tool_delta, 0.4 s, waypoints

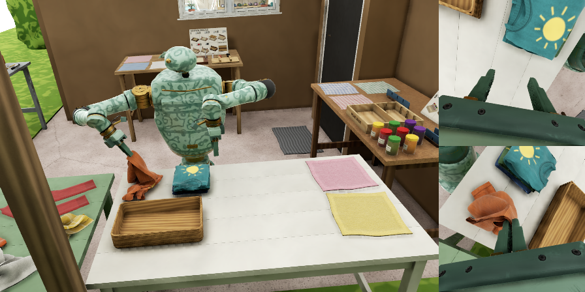R -441 732 1300, 51 86 1, 68 -39 -62, 4. L -57 721 1285, 0 100 -1, -16 1 99, 60. Base. Camera 1736, -2 48 88, 100 5 0

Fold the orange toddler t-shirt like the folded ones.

R515514478499496530496 B500500500
